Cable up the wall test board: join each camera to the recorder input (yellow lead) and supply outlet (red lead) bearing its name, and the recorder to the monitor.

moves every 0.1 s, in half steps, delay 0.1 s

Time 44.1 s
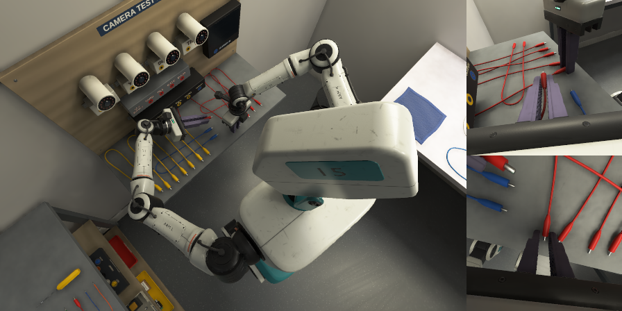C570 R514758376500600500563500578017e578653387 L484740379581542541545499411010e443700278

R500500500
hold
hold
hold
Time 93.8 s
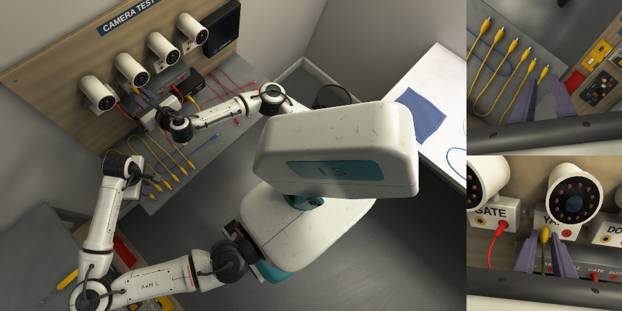C570 R426687376434531568572500570023e539673361 L435722298500600500498500400026e429665224

R537492464500498500500
R550488451500496500500
R560486438500490500500
R572482428500482500500
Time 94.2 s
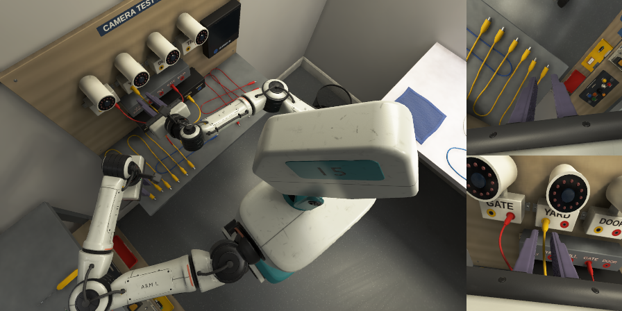C570 R435686366432531566570500572023e541673364 L435722298500600500498500400026e429665224

R578480421500472500500
R580480419499462498500
R580480419499454498500
R579480417500450500500
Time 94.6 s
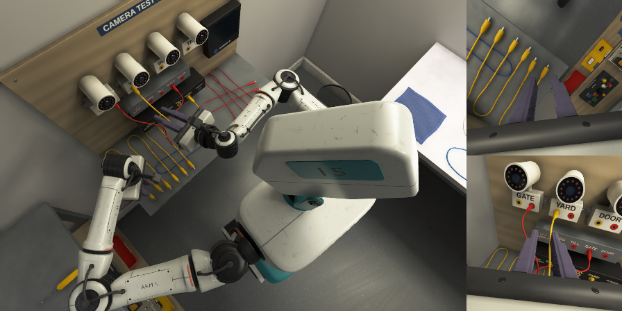C570 R452681349418531548550500586023e551673374 L435722298500600500498500400026e429665224

R578482420500450500500
R573484425499452498500
R561486439499460498500
R543490455500472500500
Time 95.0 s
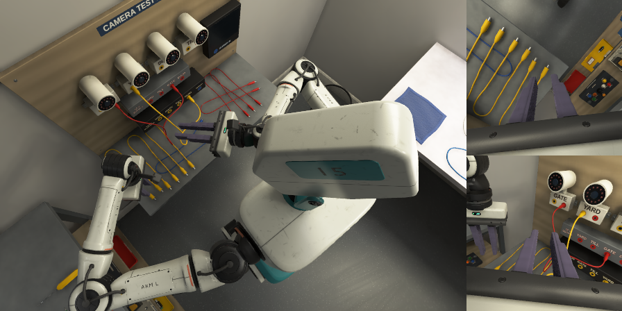C570 R468677333406531517517500598023e567673384 L435722298500600500498500400026e429665224

R525494471500482500500
hold
hold
hold
